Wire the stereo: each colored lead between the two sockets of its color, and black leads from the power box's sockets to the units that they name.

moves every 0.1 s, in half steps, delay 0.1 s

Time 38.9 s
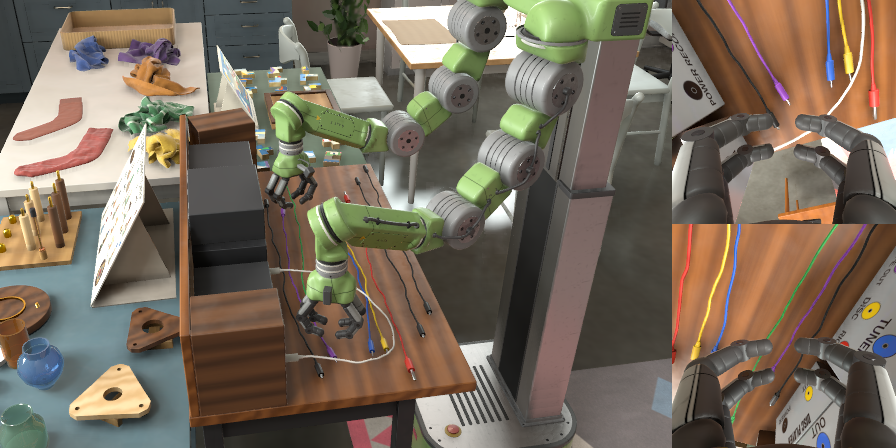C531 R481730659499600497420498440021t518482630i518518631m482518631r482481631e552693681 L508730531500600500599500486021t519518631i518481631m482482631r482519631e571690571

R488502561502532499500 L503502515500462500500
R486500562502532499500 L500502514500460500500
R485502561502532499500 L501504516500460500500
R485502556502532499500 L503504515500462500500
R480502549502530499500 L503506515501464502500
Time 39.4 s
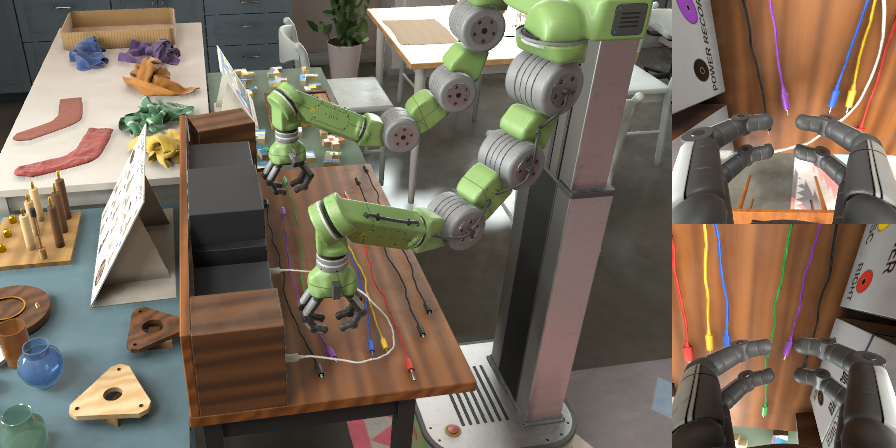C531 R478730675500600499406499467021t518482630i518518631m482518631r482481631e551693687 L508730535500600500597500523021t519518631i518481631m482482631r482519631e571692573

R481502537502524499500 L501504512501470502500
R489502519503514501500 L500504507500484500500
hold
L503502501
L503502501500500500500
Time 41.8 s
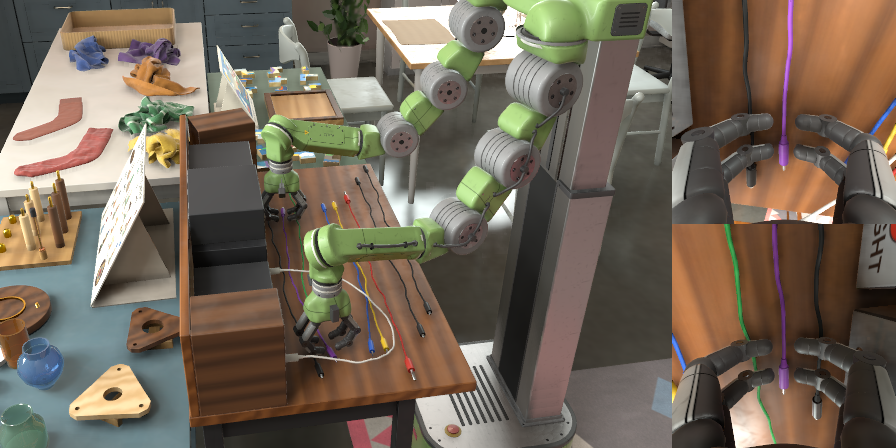C531 R474752673500600500401500490021t518482630i518518631m482518631r482481631e550696687 L505752544500600500593500537021t519518631i518481631m482482631r482519631e575698579

R501504502
hold
hold
hold
R501502502500498500500t500504500i500495500m500495500r500505500 L500504500500502500500t500496500i500505500m500505500r500495500
R501502502500496500500 L500504500500504500500
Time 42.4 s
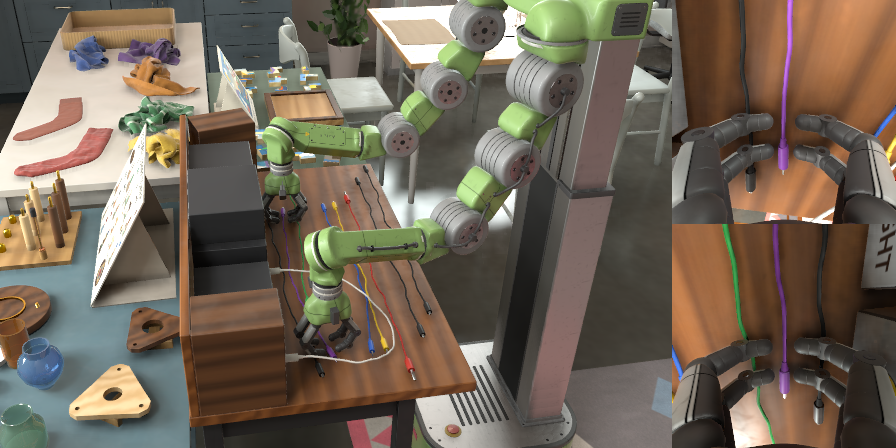C531 R474753673500600500401500489021t518482630i518518630m482518630r482482630e550697687 L506753544500600500593500537021t519518631i518481631m482482631r482519631e575698579

Rt500504500i500495500m500495500r500505500 L501504502t500496500i500505500m500505500r500495500
Rt500503500i500495500m500495500r500505500 Lt500497500i500505500m500505500r500495500
Rt500503500i500495500m500495500r500505500 Lt500497500i500505500m500505500r500495500
Rt500503500i500495500m500501500r500500501 Lt500497500i500505500m500502500r500500501
Rt500504500i500495500m500501500r500499500 Lt500496500i500505500m500499500r500501500
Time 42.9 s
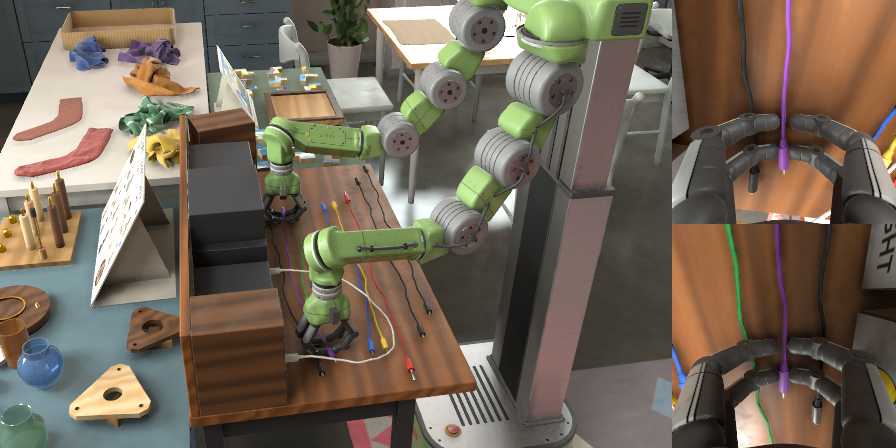C531 R474753673500600500401500488007t518487630i518511631m482512631r482488631e550697687 L505753544500600500594500535008t519512631i518489631m482488631r482512631e575698578

Rt500504500i500495500 Lt500496500i500505500
Rt500504500i500495500 Lt500496500i500505500
Rt500504500i500495500 Lt500496500i500505500
Rt500504500i500494500 Lt500496500i500505500
Rt500501499i500498498m500498499r500502499 Lt500500499i500502499m500501500r500499500
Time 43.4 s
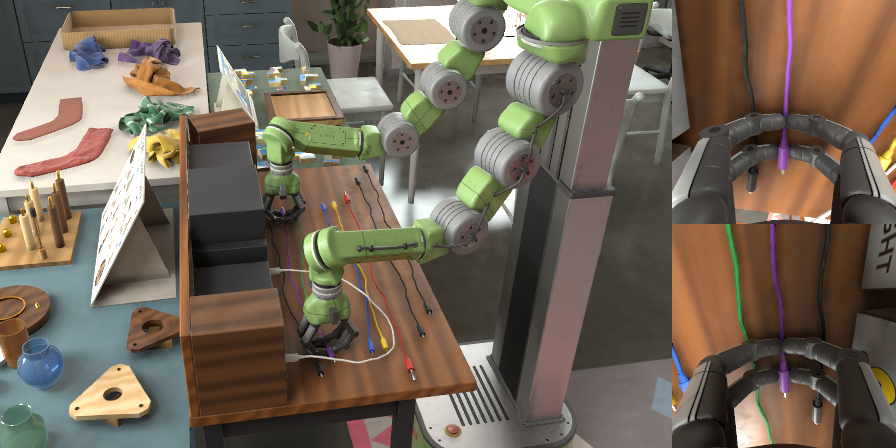C531 R474753673500600500401500488000t518491631i518506632m482513631r482487631e550696687 L505753544500600500594500535000t519508631i518493631m482487631r482513631e574698578

Rt500507494i500489492m500489494r500511494 Lt500494495i500511493m500510495r500490495
Rt500513490i500480485m500481488r500519488 Lt500488491i500519486m500519489r500481489
Rt500516488i500475480m500477484r500523484 Lt500484488i500524481m500523484r500477484
Ri500475481r500522485
Lm500521485
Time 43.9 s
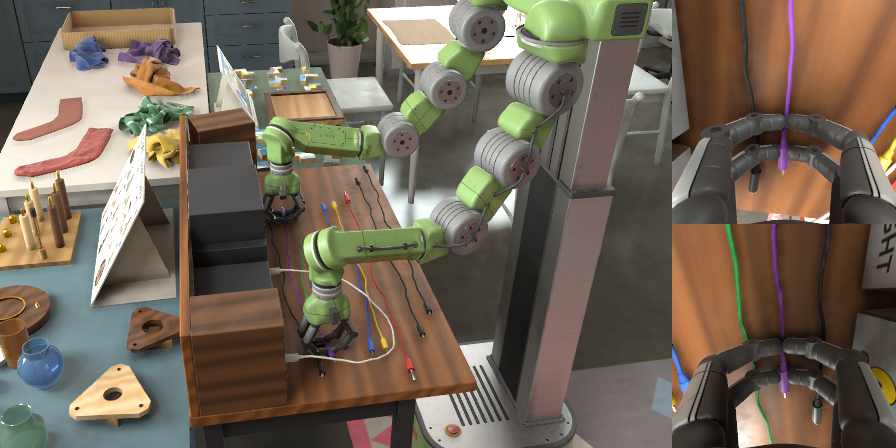C531 R474753673500600499401500488000t518492631i518506631m482510629r482489629e550697687 L505753544500600500593500535000t519508631i518494631m482490629r482510629e575698578

hold
hold
R502488499 L503490501
R502472499 L501478502
R502456499 L500466500
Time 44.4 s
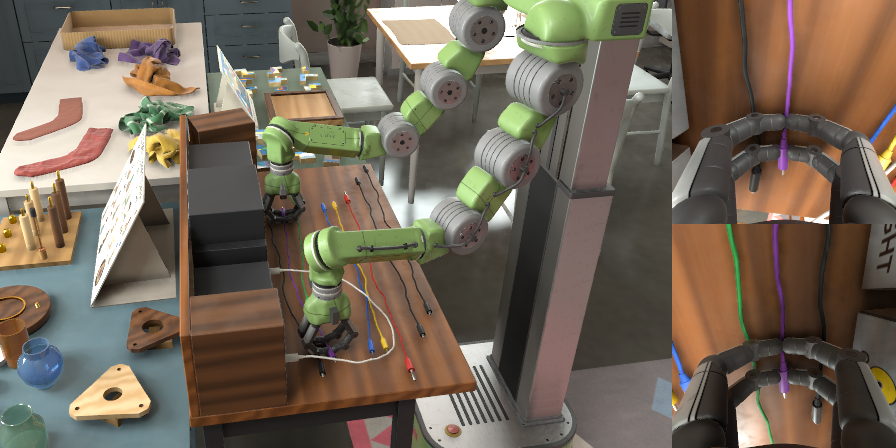C531 R474752673500600500401500488000t518492631i518506631m482510629r482489629e550697687 L506752544500600500593500535000t519508631i518494631m482490629r482510629e575698578

R506450498500496500500 L501462502500502500500
R508446497500486500500 L501462502500508500500
R511446498500474500500 L501466502500516500500
R509446496500468500500 L501468502500526500500
R512450492502466499500 L501468502500534500500
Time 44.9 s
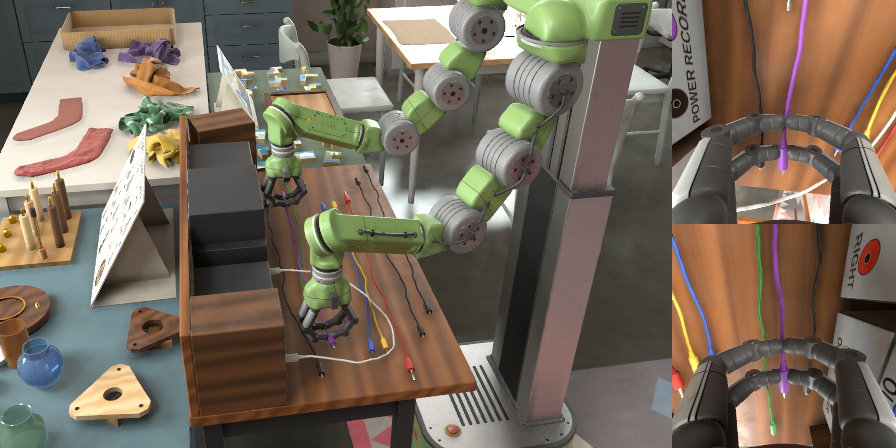C531 R476738673499600499403499478000t518492631i518506631m482510629r482489629e550695687 L505742544500600500595500530000t519508631i518494631m482490629r482510629e574697578

R515456483502466499500 L499470503499538498500
R519466470499466498500 L499470503499538498500
R518482459499466498500 L501470504500538500500
R515494451500466500500e501476480 L501470504500538500500e493492497
R515500447500466500500 L497472509500538500500
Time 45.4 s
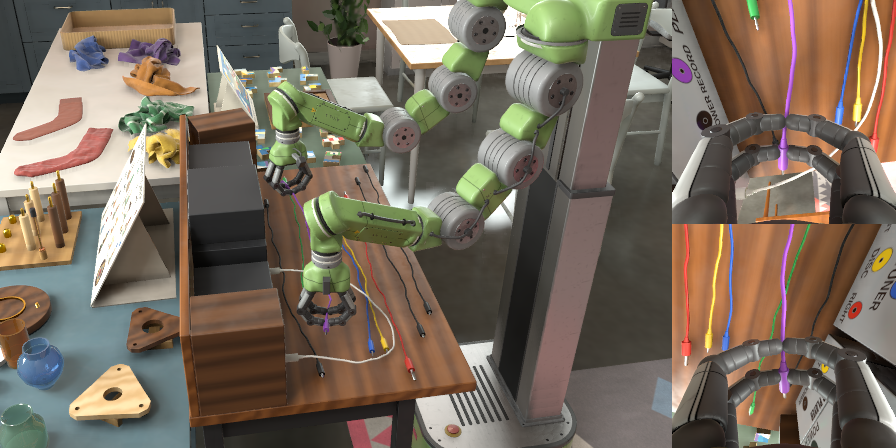C531 R479727666500600499414499448000t518492631i518506631m482510629r482489629e551692684 L505734545500600500600500496000t519508631i518494631m482490629r482510629e572695578

R514500445500466500500 L495476513500538500500
R512502446500466500500 L493484522502538499500
R512502446500468500500 L492490527502538499500
R512502446500468500500 L490494531500538500500
R513502448498466501500 L490500531500538500500
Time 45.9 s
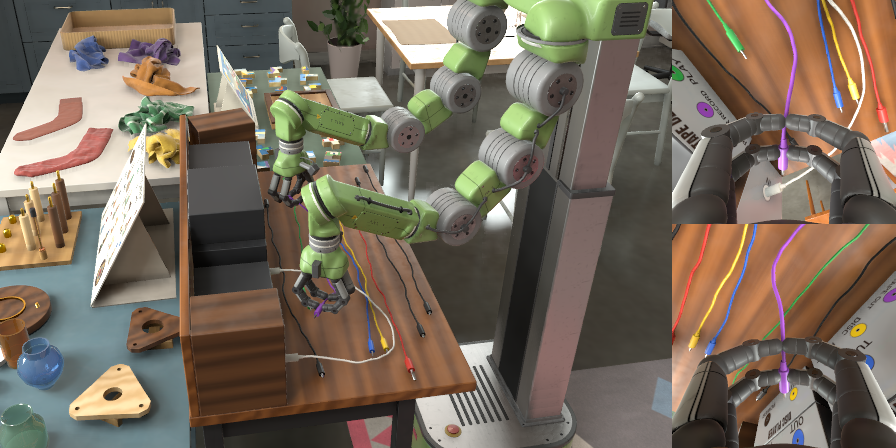C531 R482727651500600500434500424000t518492631i518506631m482510629r482489629e551689678 L504727549500600500592500462000t519508631i518494631m482490629r482510629e570692579

R513502448497466499500 L490502531500540500500
R512500446497466499500 L491502530500538500500
R512500446500466500500 L491504533500538500500
R513502448500466500500 L490504531500538500500
R513502448498468501500 L490510528500538500500
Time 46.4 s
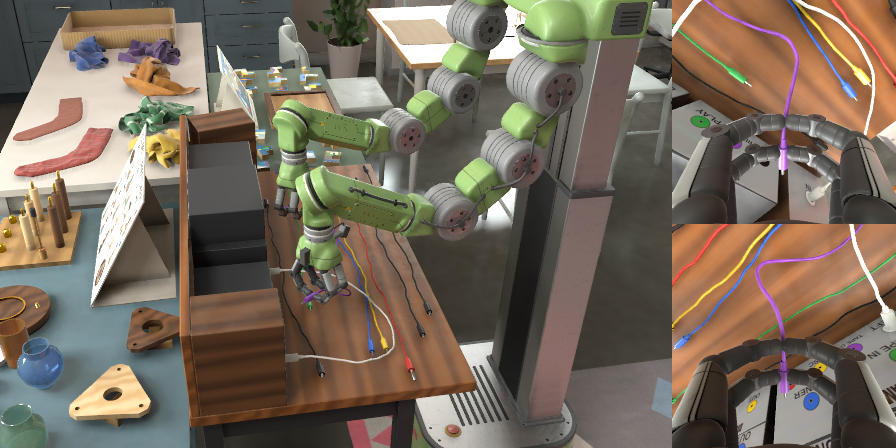C531 R485727637500600500462500408000t518492631i518506631m482510629r482489629e551687671 L501727557500600500573500431000t519508631i518494631m482490629r482510629e570692582

R513504448498468501500 L492516527500538500500
R511508449498466501500 L495522521501538502500
R511518452500466500500 L496528515501538502500
R509532463500468500500 L497532509500536500500
R505544475498468501500 L497532507500536500500
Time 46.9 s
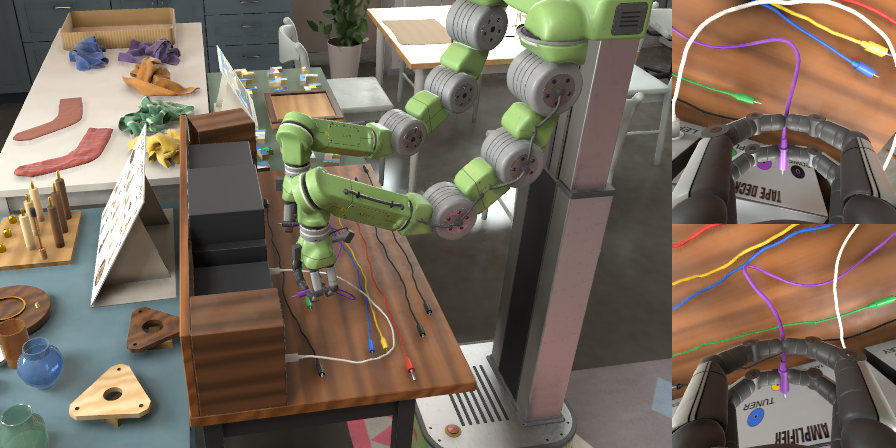C531 R488729622500600500492500400000t518492631i518506631m482510629r482489629e550685665 L499732563500600500544500410000t519508631i518494631m482490629r482510629e570693585

R500554486498466501500 L495532503499534503500
R495554489498470501500 L492532503499528503500
R488546493498482501500 L487532502500516500500
R483536497 L486528500
R487522499 L490518500
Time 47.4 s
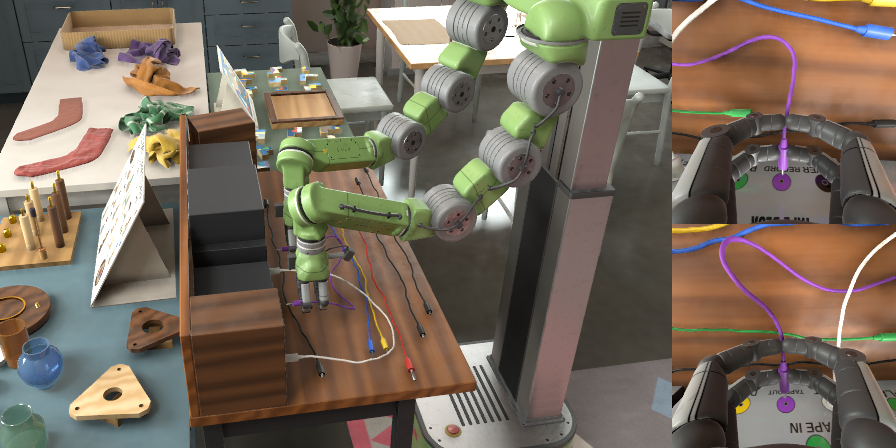C531 R487741617500600500518500402000t518492631i518506631m482510629r482489629e550686662 L496740564500600500519500402000t519508631i518494631m482490629r482510629e569694585

hold
L501502502498500501500
hold
R501502502
L501500502
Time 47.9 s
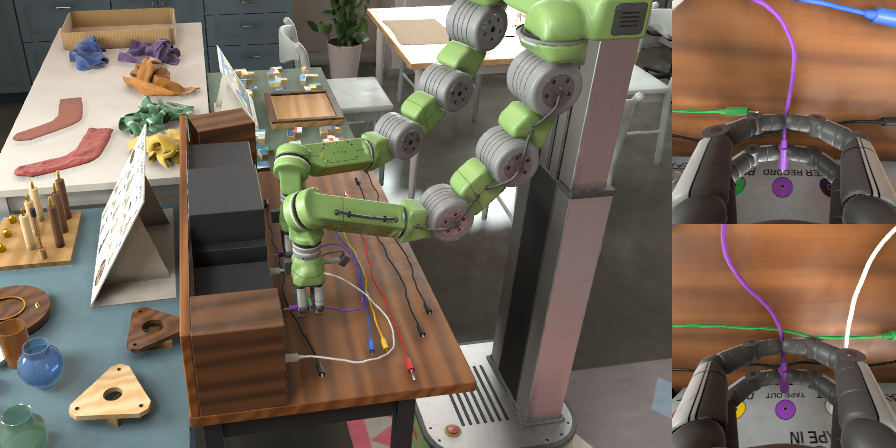C531 R485744617500600499518499402000t518492631i518506631m482510629r482489629e549685662 L495742564500600500518500402000t519508631i518494631m482490629r482510629e568694585

hold
hold
hold
hold
R500500500 L498500501
R496500501 L494500499
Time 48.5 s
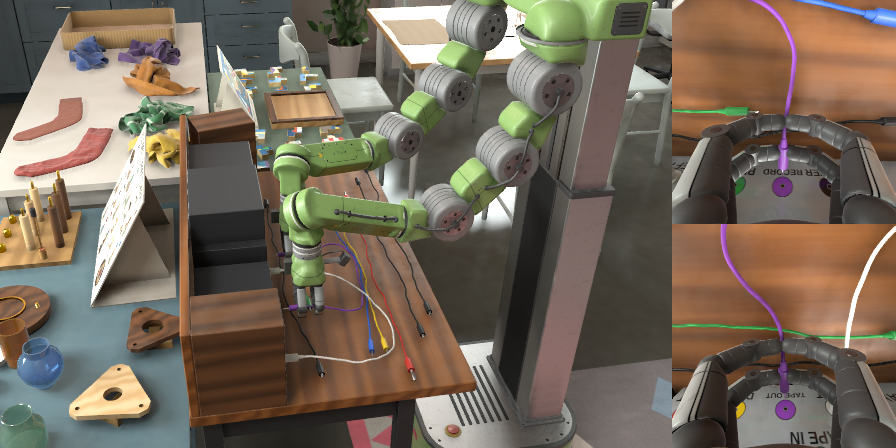C531 R485744617500600499518499402000t518492631i518506631m482510629r482489629e548685662 L495742564500600500518500402000t519508631i518494631m482490629r482510629e568694585

R493500500 L493500500
R493500500 L493500500
R493498500 L493500500
R493498500 L493500500
R494500499 L494498502
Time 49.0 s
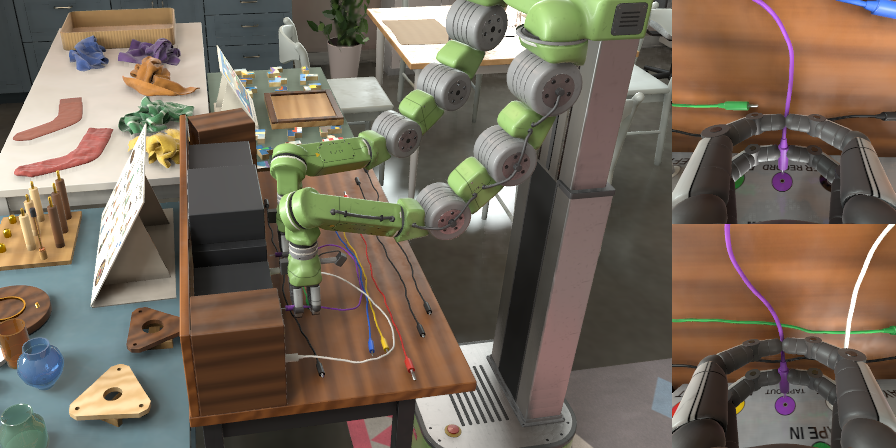C531 R483744617500600499518499402000t518492631i518506631m482510629r482489629e547684661 L493742563500600500518500402000t519508631i518494631m482490629r482510629e567693584

R494500499 L493498500
R493500500 L493500500
R493500500 L493502500
R493500500 L493500500
R493500500 L493500500
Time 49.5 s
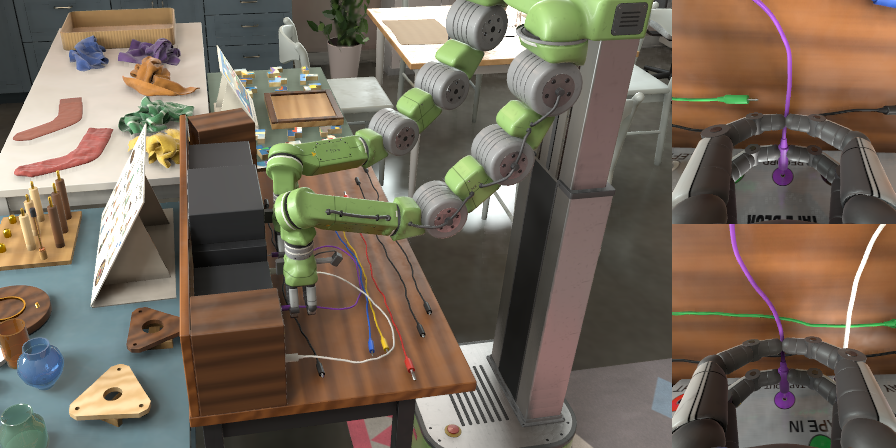C531 R481744616500600499518499402000t518492631i518506631m482510629r482489629e545682660 L491742563500600500518500402000t519508631i518494631m482490629r482510629e565691584

R493502500 L493500500
R493502500m500479485 L493500500
R490500500 L490500500
R490498500 L487500499
R487498499 L487500499
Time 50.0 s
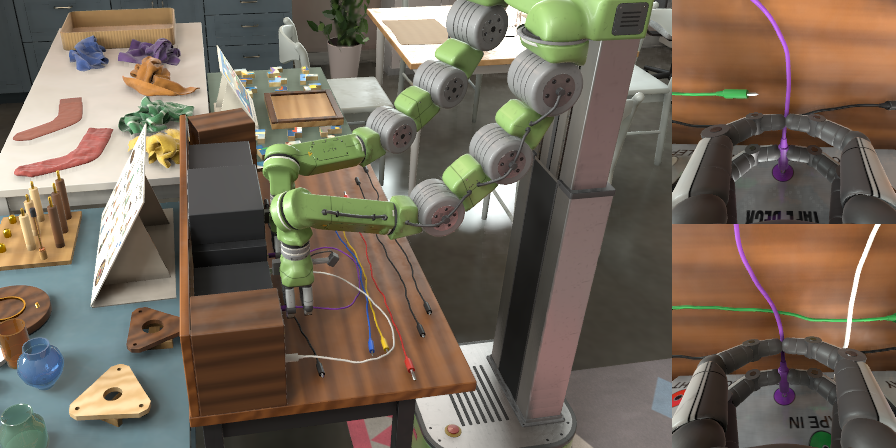C531 R479744616500600499518499402000t518492631i518506631m482510629r482489629e543680659 L489742562500600500518500402000t519508631i518494631m482490629r482510629e563690583

R486498497 L487498499
R487496499 L486496497r500479486
R484496498 L484496498
R482496498 L482496498
R482494498 L482496498
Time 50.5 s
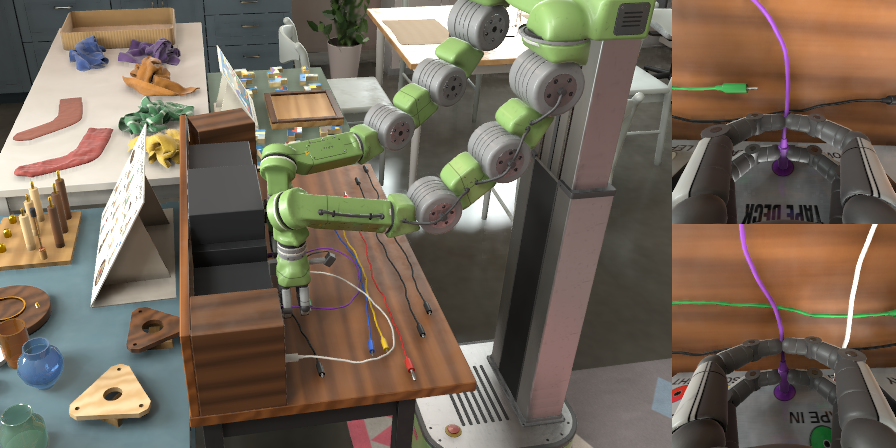C531 R478744616501600499518499402000t518492631i518506631m482510629r482489629e541678659 L487742562500600500519500402000t519508631i518494631m482490629r482510629e560688583

R484494498
hold
hold
Lr500479485
hold
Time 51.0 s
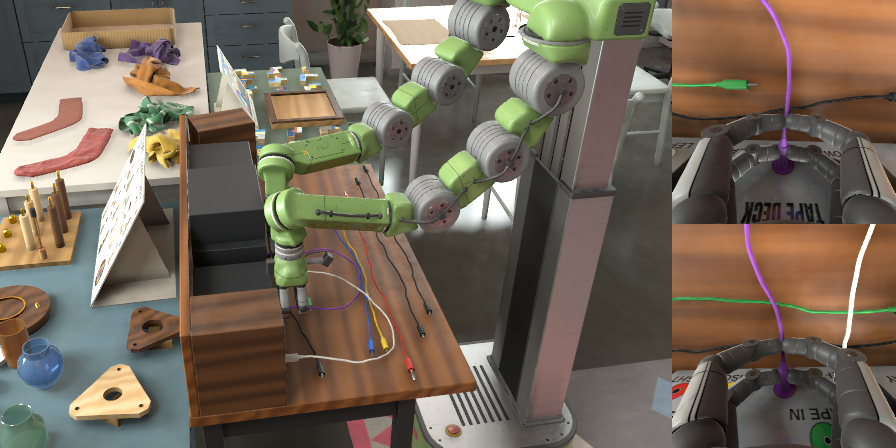C531 R477744615501600499518499402000t518492631i518506631m482510630r482489630e540677658 L486742562500600500518500402000t519508631i518494631m482490629r482510630e559688583

hold
R494498499t501514489i500478483m500481487r500520487 L496498498t500486490i500521484m500519487r500481487
R500502500t501505495i500491492m500491494r500510494 L502502499t500495495i500509492m500509494r500491494
R501502502t500494498i500506498m500503499r500497499 L503502501t500506499i500494499m500497500r500503500
Rt500490500i500512500m500508501r500493501 Lt500510500i500488500m500493501r500508501
Rt500489501i500514501m500509501r500492501 Lt500511501i500486501m500492501r500509501
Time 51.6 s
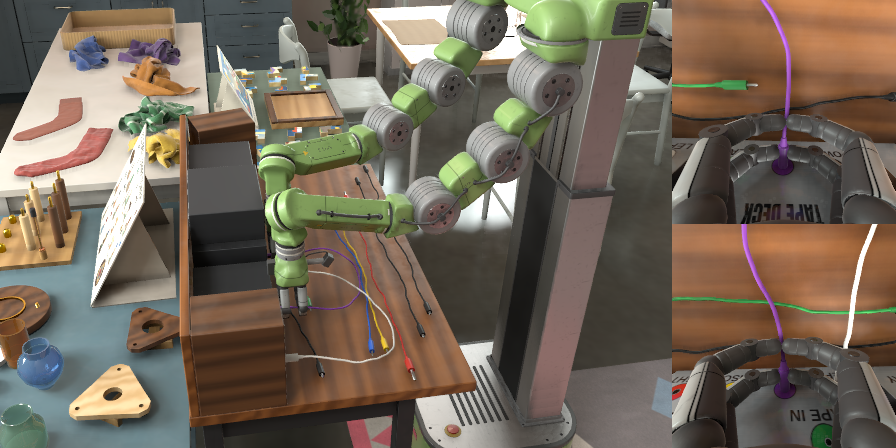C531 R477744616500600499518499402007t518487630i518510629m482513629r482487629e541678659 L486742562500600500518500402007t519513630i518490629m482487630r482513630e560689583

R503498501t500494501i500509501 Lt500506501i500491501
R517492503t500499500i500503500m500502501r500498501 L515496504t500501500i500497500m500498500r500502500
R532484508 L526490507
R546468517500504500500 L529482507r500499500
R550450527500512500500 L527476508
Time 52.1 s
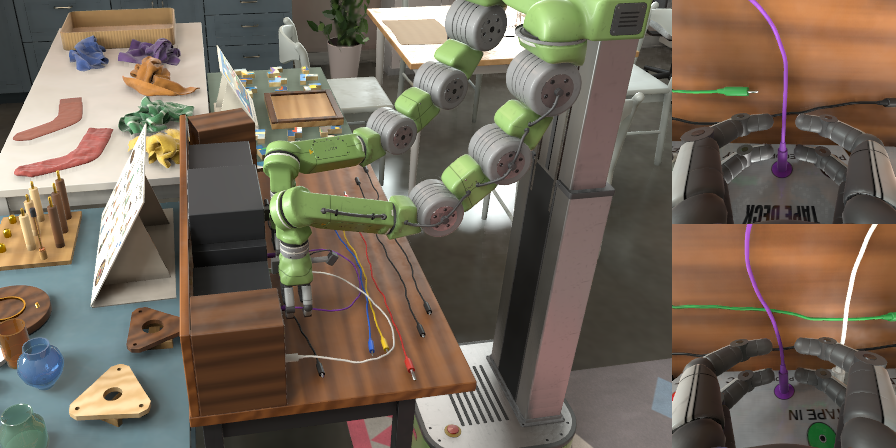C531 R481741616500600499518499402021t518482630i518518630m482519631r482481631e544681660 L489740563500600500518500402021t519518630i518481630m482481630r482519630e563690584

R536450550502522499500 L524478508500496500500
R518460573502532499500 L522480507500490500500
R502478588501536497500 L514484507499478498500
R492494595501538497500 L510488508499468498500
R487502598502538499500 L510490508500464500500
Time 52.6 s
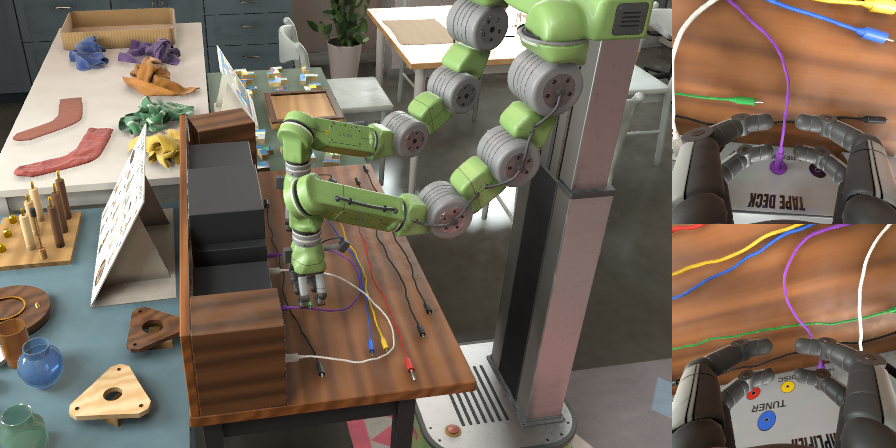C531 R487730633499600499493499400021t518482630i518518630m482518631r482482631e552688669 L495735564500600500530500404021t519518630i518481630m482481630r482518630e567692585

R488502600502538499500 L511488509502462499500
R488500597502536499500 L511488512502462499500
R488502597502536499500 L507492514500462500500
R488504597502538499500 L506494515500462500500
R487504595502538499500 L504496517500462500500
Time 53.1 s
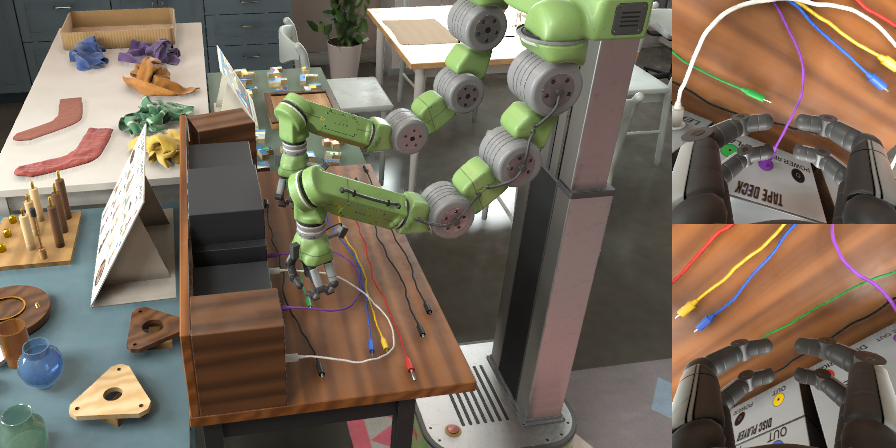C531 R484730659500600499460499409021t518482630i518518630m482518631r482482631e554691681 L497732567500600500561500421021t519518630i518481630m482481630r482518630e569693586

R487502595502536499500 L501498519500462500500
R487502595500536500500 L501500519500462500500
R487502595501536502500 L500500517500462500500
R489502594503536501500 L500500517500462500500
R489502594502536499500 L498500518500462500500
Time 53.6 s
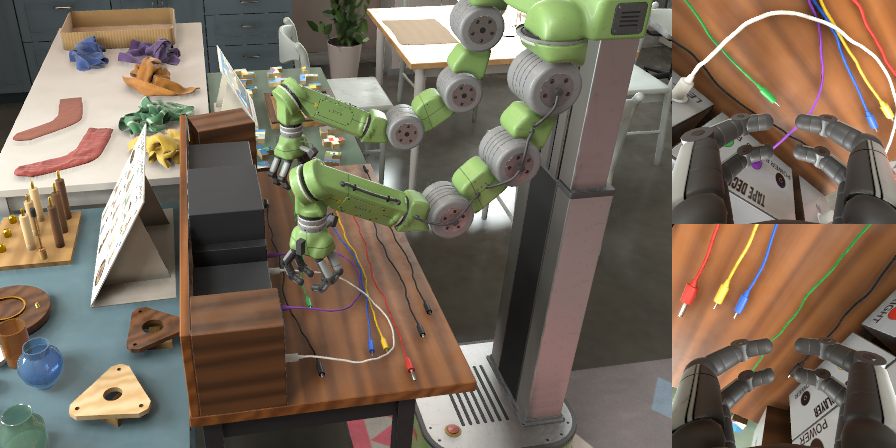C531 R480730687500600499429500430021t518482630i518518630m482518631r482482631e554692692 L497730572500600500587500451021t519518630i518481630m482481630r482518630e569694588

R489502594500538500500 L498502518500462500500
R487500595501538502500 L497502517500462500500
R487500595503536501500 L497502517500462500500
R483502593502536499500 L497502517500464500500
R482502587500536500500 L494502516500464500500
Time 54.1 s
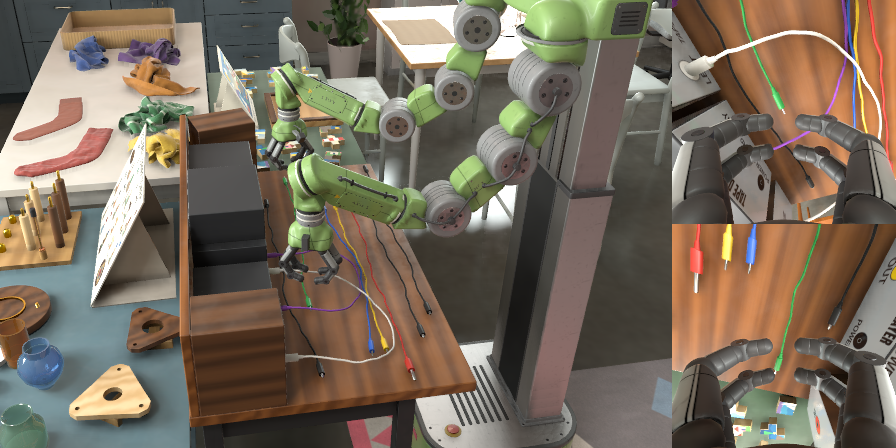C531 R477730711500600500410500455021t518482630i518518630m482518631r482482631e551692700 L496730576500600500598500481021t519518630i518481630m482481630r482518630e568695589

R479500572501536502500 L493502514500462500500
R478500553503532501500 L491502511501466502500
R486500529503520501500 L494502506501478502500
R496500508501508502500 L498502501
hold
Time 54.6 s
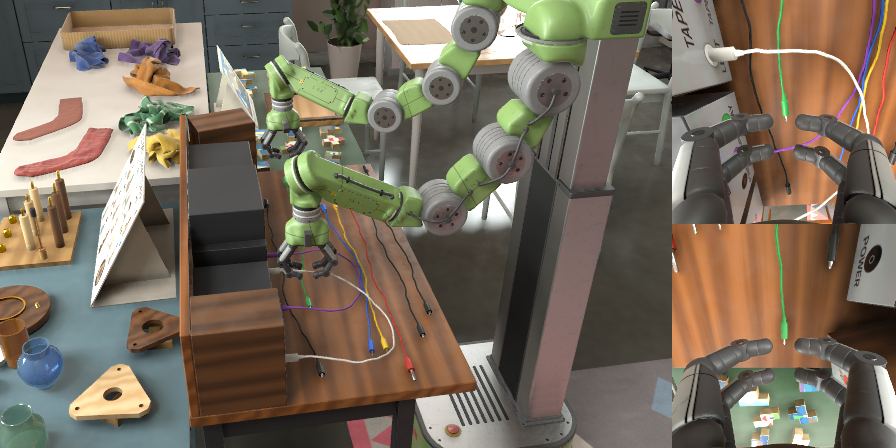C531 R472730725500600500402500480021t518482630i518518630m482518631r482482631e545688707 L494730580500600500600500508021t519518630i518481630m482481630r482518630e567695591

hold
L502502499500500500500
hold
hold
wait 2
L502504496
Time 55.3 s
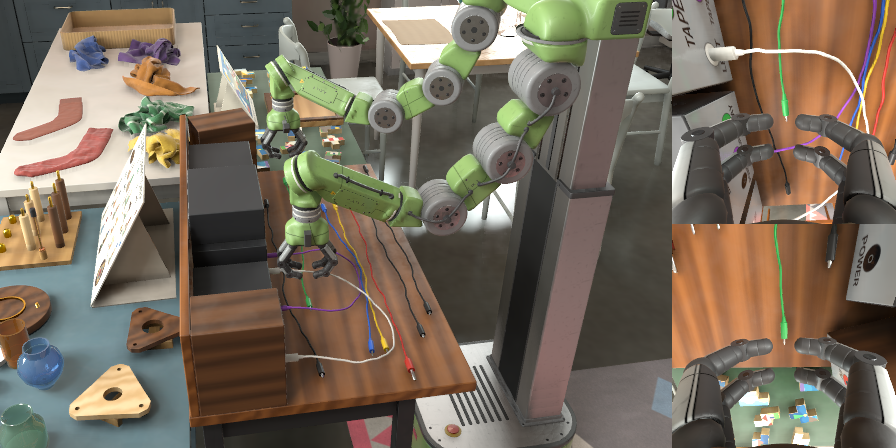C531 R472730725500600500402500480021t518482630i518518630m482518631r482482631e545689707 L494730579500600500600500508021t519518630i518481630m482481630r482518630e567694591

R503500498
hold
hold
hold
R503518491 L500520510500496500500
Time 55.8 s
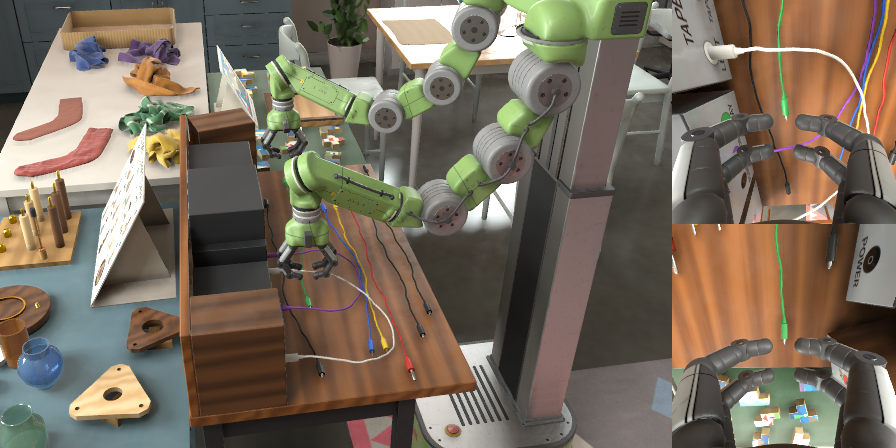C531 R472730725500600500402500480021t518482630i518518630m482518631r482482631e545689707 L494730579500600500600500508021t519518630i518481630m482481630r482518630e567695590

R504538481 L498540518500490500500
R507556474 L498556523500488500500
R507562474 L500564524500488500500
R509568477 L500568522501492502500
R505566482 L501566516501494502500
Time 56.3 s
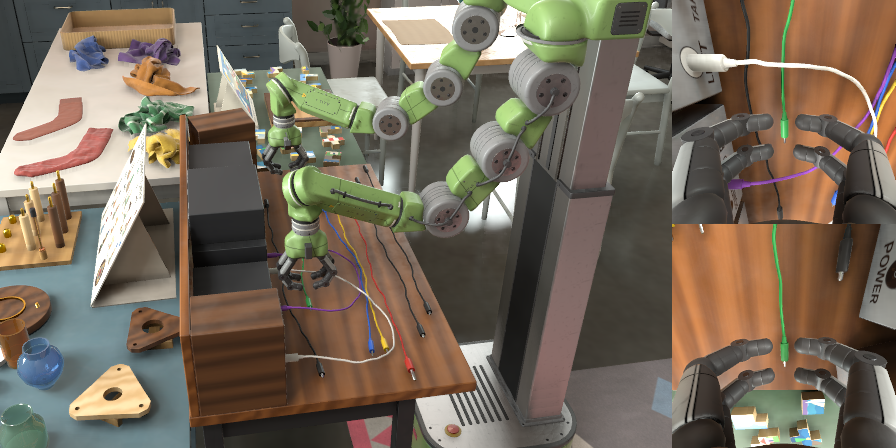C531 R473742720500600500402500480021t518482630i518518630m482518631r482482631e548693705 L494743584501600500599499517021t519518630i518481630m482481630r482518630e568697593

R503554491 L501554509
R502538496 L501538502
R503520498 L502522499
R503508501
R502502499
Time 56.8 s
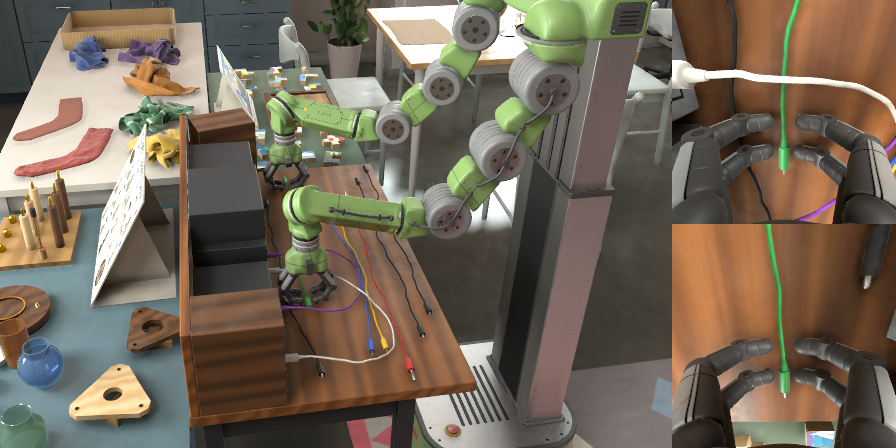C531 R474753718500600500402500480021t518482630i518518630m482518631r482482631e550695703 L493753586500600500598500519021t519518630i518482630m482482630r482518630e570699593

R502502499
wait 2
R502502499500498500500t500506500i500495500m500495500r500505500 L502502499500502500500t500496500i500504500m500504500r500495500
R502504499500496500500 L502502499500504500500
Rt500505500i500495500m500495500r500505500 Lt500496500i500504500m500504500
Rt500503500i500495500m500495500r500505500 Lt500497500i500504500m500504500r500495500
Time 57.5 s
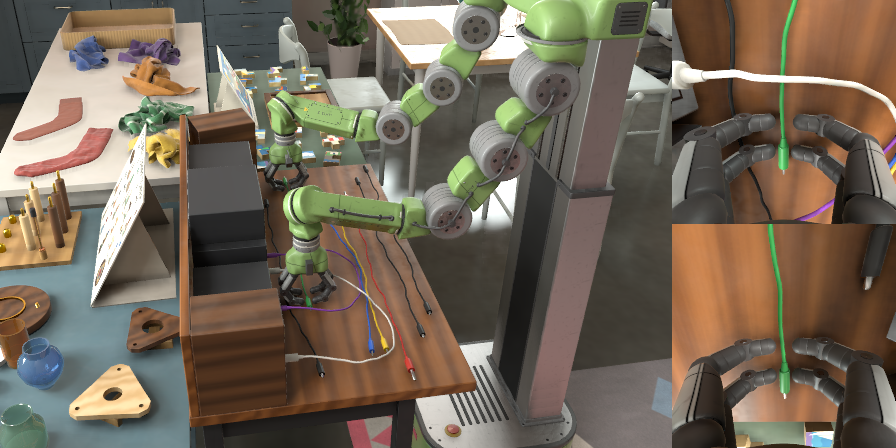C531 R474753718500600500402500479013t518486630i518515630m482515631r482485631e550695703 L494753586500600500599500517015t519515630i518484630m482484630r482515630e570699593

Rt500502500i500495500m500495500r500505500 Lt500497500i500504500m500504500
Rt500503500i500495500m500499500r500501500 Lt500497500i500504500m500504500r500496500
Rt500503500i500495500m500501500r500499500 Lt500497500i500504500m500499500r500501500
Rt500504500i500495500 Lt500496500i500504500m500499500
Rt500504500i500495500 Lt500496500i500505500
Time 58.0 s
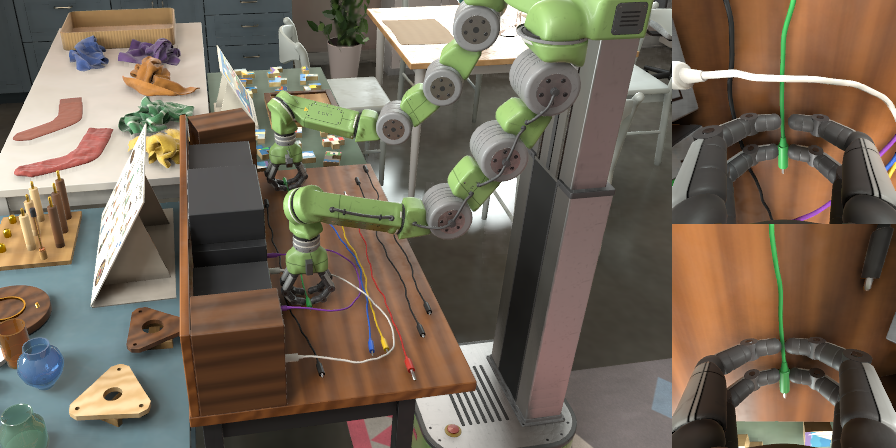C531 R474753718500600500402500479002t518491631i518508630m482513631r482488631e550695703 L494753586500600500599500517005t519511630i518490630m482487631r482512631e570699593

Rt500504500i500495500 Lt500496500i500505500
Rt500500499i500499500m500499500r500501500 Lt500496500i500505500
Rt500506496i500490494m500490495r500510495 Li500505500
Rt500512491i500482486m500481488r500519488 Lt500498498i500505497m500504498r500496498
Rt500516488i500476481m500477483r500523483 Lt500492494i500514491m500513493r500487493
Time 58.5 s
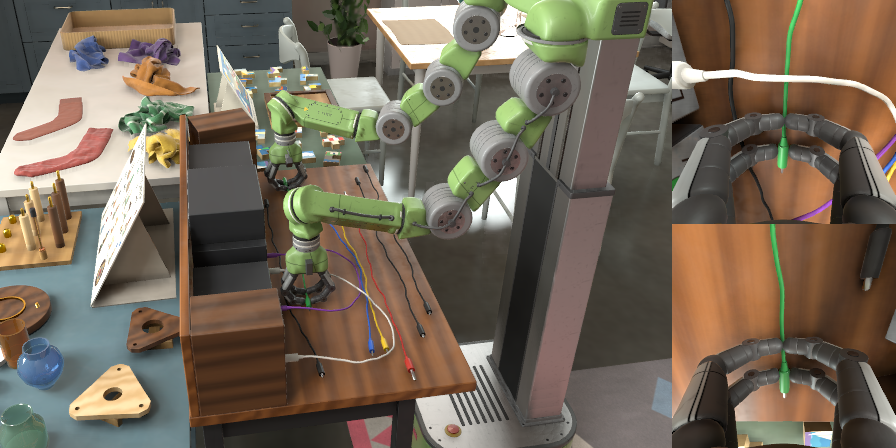C531 R474753718500600500402500479000t519492631i518507631m482511630r482489630e550695704 L494753586500600500599500517000t519507632i518493632m482486631r482513630e570699593

Rm500478485r500522485 Lt500486489i500522483m500521487r500479487
Lt500484488i500524481m500522485r500478485
hold
hold
hold
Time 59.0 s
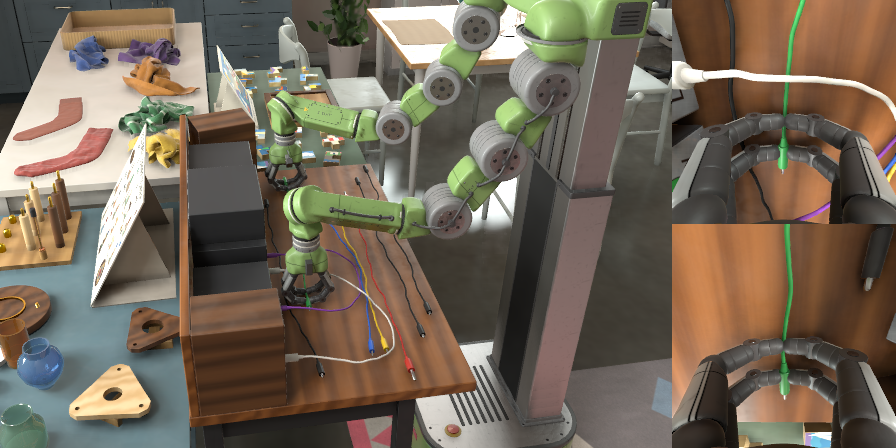C531 R474753718500600500402500479000t519493630i518507630m482510629r482490629e550695704 L494753586500600500599500517000t519507631i518493631m482489629r482510629e570699593

R503488501 L502490499
R503470498500498500500 L502478499
R506446491498496501500 L500466500
R513434479498490501500 L503464501
R518440459497480502500 L502468499500504500500
